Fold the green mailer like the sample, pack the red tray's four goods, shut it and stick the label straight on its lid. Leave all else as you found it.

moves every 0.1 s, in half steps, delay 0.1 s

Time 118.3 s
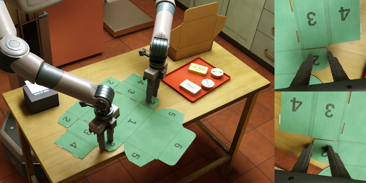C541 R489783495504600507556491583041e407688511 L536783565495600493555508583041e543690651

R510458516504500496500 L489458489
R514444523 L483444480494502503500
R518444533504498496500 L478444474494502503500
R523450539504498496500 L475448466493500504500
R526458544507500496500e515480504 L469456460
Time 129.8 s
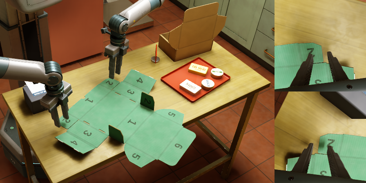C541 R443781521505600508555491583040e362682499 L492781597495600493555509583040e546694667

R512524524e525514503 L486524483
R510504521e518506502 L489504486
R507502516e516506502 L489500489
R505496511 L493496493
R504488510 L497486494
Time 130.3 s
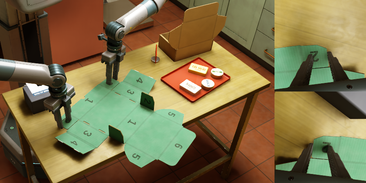C541 R444784523505600507555492583042e365684499 L490784594496600493555508583042e545697663

R507470513504498499500 L494468491496500501500
R508452517504498496500 L492450489494500503500
R512442524 L486442483493500504500e506470492
R517442531507500496500 L481442474e504472485
R522448537507500496500 L476448467493500504500e499474473
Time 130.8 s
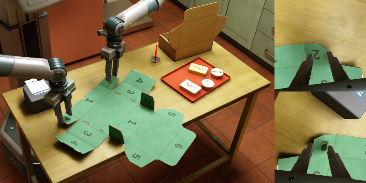C541 R445775525505600507555491583042e365679499 L489775592495600492554509583042e546692662

R525456543507500496500 L472454460493500504500
R529464547507498496500 L471464456493500504500
R532474553509498494500 L467472451493500504500
R536482557513498493500 L465482447489500508500
R536492560517500489500 L463492444483500511500
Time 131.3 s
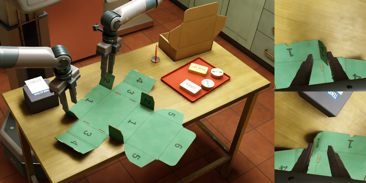C541 R451766534508599511554486583041e369677499 L483766583493599489554513583041e544688653

R536504560521500488500 L464504446480500514500
R536514560524500485500 L464514446477500514500
R533528554524500485500 L468526450476500515500
R528538546524500485500 L471538456476500515500
R522548537524500485500 L478548466476500515500e492554530
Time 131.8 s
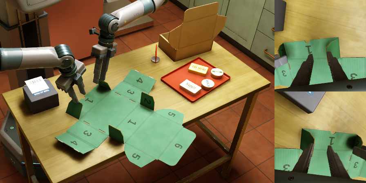C541 R459769546517595527552468579040e370684500 L475769571483595474552531580040e542696653

R521544533523500483500 L479546470476500515500
R514548526517500486500e493542510 L483546480480500511500
R508548520511500492500e501536510 L487548487487500507500
R504536513 L493536493
R501516507 L499518499
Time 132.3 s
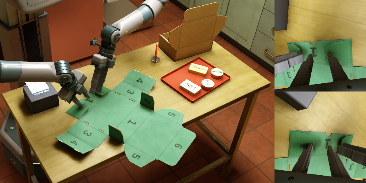C541 R462779551525589538548455575040e368692502 L472779567476589462549545575041e540706658

R496486496496500504500 L504484507503500497500
R489458486490500507500 L510458519510500493500
R479436470480500514500 L521434533519500488500
R468426459473500518500 L526426547527500482500
R461434449469500519500 L534434559531500481500e515418466
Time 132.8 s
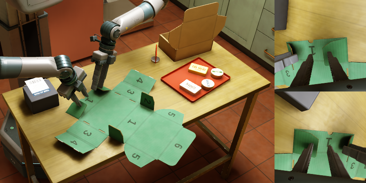C541 R459771547519594529551466579040e369685500 L475770571482594471551535579041e542698655

R457444439470502521507 L543444564531500481508
R461458434477514519500 L554456550530500482500
R468470439483528517511 L562468526526500483520
R475484454490540513500 L555486482520500486500
R483492469494544511505e499488499 L539500443514500492519
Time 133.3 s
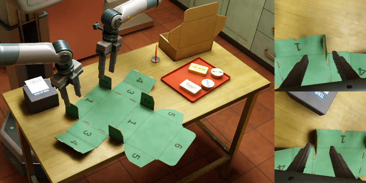C541 R452762533508599511565486574053e368675498 L487762578494599490554511583068e544684650

R490498484497546508500e506494500 L528510417510500493500
R496502493497546506505e506498500 L524512407509500494519
R499504501497546506500e513504502 L524514407507500493500
R499506504499546504505 L523520411506500494511
R500506506499546504500 L518536424503500494500
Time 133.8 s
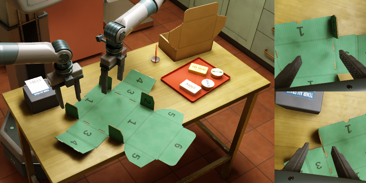C541 R451763531506600507588491547068e369675498 L493765559498600498555502584117e535684633

R500506506500546503506 L514556439501500496500
R501506507500546503500 L508572462
R501506507499546504505 L505580482e473544481
R501506507499546504500 L503570497499500499500e482536490
R501506507499546504505 L501550501
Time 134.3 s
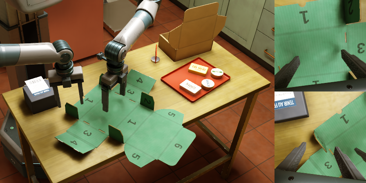C541 R451764532505600504599494513079e370677499 L495780550500600500555500584117e528692626

R501506507500546503500 L501532501
R501506507500546503505 L500524503
R501506507500546503500e514506503 L500520503
R501506507499546504505 L500520503
R500508506499546504500
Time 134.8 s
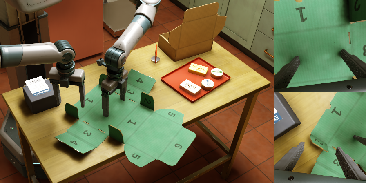C541 R451766533504600502597497478094e372678499 L495784550500600500555500584117e527694625

R501508504500546506506 L500522503
R503508503501546504500
R504506504500544503500
R501504504499530501500
R500502503499516501500
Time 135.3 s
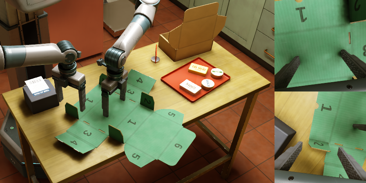C541 R451768534502600501585499447100e374681500 L495784550500600500555500584117e527694625

hold
hold
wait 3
R501500499
R503500497
hold
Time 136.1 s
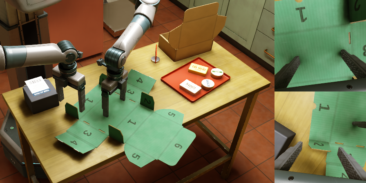C541 R451768534502600501584499445100e374681500 L495784550500600500555500584117e527694625

hold
hold
R503526500
R506550497
R513554490500498500500
R523534483
